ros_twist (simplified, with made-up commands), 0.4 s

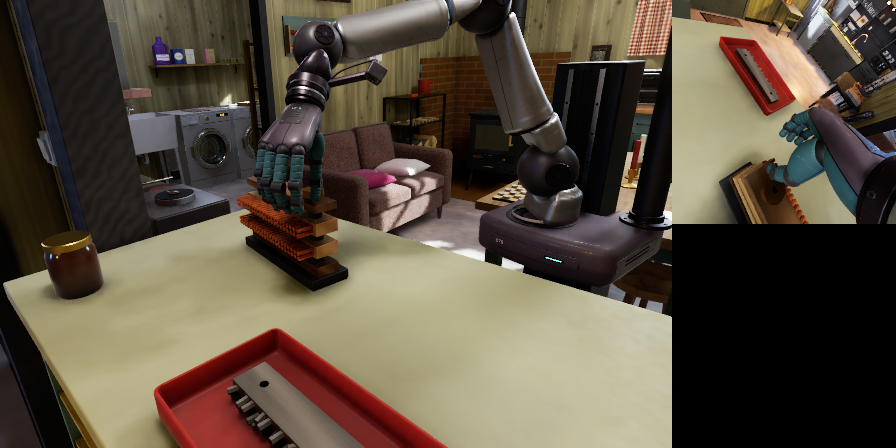R 610 -65 1110, 0 0 -100, 84 54 0, 46, tips 19 16 124, 21 77 125, 4 77 125, -12 78 122, -28 79 109. Base. Camera 916 449 1294, -54 -77 -35, -81 59 -4

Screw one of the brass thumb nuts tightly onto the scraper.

twist: {linear: {x: -0.050, y: -0.079, z: 0.000}, angular: {x: 0.00, y: 0.01, z: 0.24}}
gripper: {position: 0.044}
thumb: {thumb_x: -0.004, thumb_y: 0.003, thumb_z: 0.000}
index: {index_x: 0.000, index_y: 0.000, index_z: 0.000}
middle: {middle_x: 0.000, middle_y: 0.000, middle_z: 0.000}
ring: {ring_x: 0.000, ring_y: 0.000, ring_z: 0.000}
little: {little_x: 0.000, little_y: 0.000, little_z: 0.000}
cmd_vel: {linear: {x: 0.000, y: 0.000}, angular: {z: 0.002}}
